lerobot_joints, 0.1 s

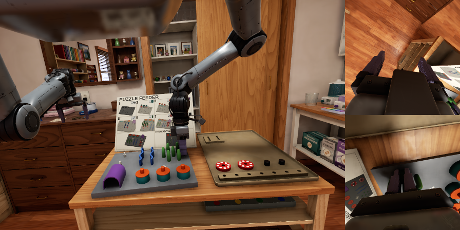R joints 64 36 -109 99 -59 -25 60, 363 -179 39, 0 0 -100, -100 2 0, 14. L joints 12 5 4 101 5 -97 8, 542 326 193, 28 8 -96, 30 -95 1, 94. Torso joints 637. Base. Camera -300 -103 361, 97 -6 -23, -8 -99 -8
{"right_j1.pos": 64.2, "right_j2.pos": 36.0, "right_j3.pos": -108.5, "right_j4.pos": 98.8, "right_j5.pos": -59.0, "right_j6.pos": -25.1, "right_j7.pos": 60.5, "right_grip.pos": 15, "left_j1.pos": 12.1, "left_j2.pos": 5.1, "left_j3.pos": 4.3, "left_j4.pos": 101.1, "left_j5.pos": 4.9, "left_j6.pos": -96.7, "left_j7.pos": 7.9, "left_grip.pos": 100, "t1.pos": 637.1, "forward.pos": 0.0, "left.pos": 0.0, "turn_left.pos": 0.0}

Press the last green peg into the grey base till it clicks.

{"right_j1.pos": 64.2, "right_j2.pos": 36.1, "right_j3.pos": -108.5, "right_j4.pos": 99.0, "right_j5.pos": -58.9, "right_j6.pos": -25.3, "right_j7.pos": 60.5, "right_grip.pos": 26, "left_j1.pos": 12.2, "left_j2.pos": 5.1, "left_j3.pos": 4.3, "left_j4.pos": 101.1, "left_j5.pos": 4.9, "left_j6.pos": -96.8, "left_j7.pos": 7.9, "left_grip.pos": 100, "t1.pos": 637.0, "forward.pos": 0.1, "left.pos": 0.0, "turn_left.pos": 0.0}
